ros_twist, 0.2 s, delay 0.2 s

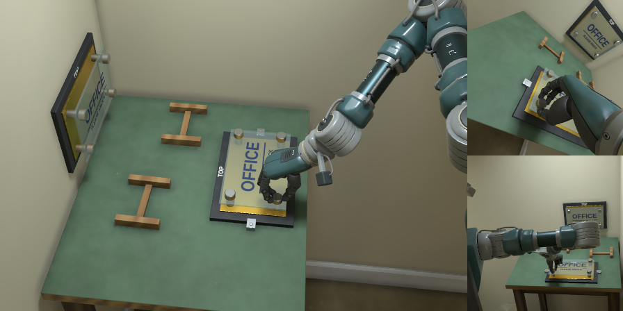R 318 -382 907, 0 1 -100, 93 -36 0, 14, tips 16 32 124, 26 63 125, 5 59 125, -10 43 56, -22 42 51. Base. Camera 597 399 1919, -15 -67 -73, -98 21 1

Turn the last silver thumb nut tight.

twist: {linear: {x: 0.003, y: -0.001, z: 0.000}, angular: {x: -0.02, y: 0.03, z: -1.74}}
gripper: {position: 0.000}
thumb: {thumb_x: 0.000, thumb_y: 0.000, thumb_z: 0.000}
index: {index_x: 0.000, index_y: 0.000, index_z: 0.000}
middle: {middle_x: 0.000, middle_y: 0.000, middle_z: 0.000}
ring: {ring_x: 0.000, ring_y: 0.000, ring_z: 0.000}
little: {little_x: 0.000, little_y: 0.000, little_z: 0.000}
cmd_vel: {linear: {x: 0.000, y: 0.000}, angular: {z: 0.00}}
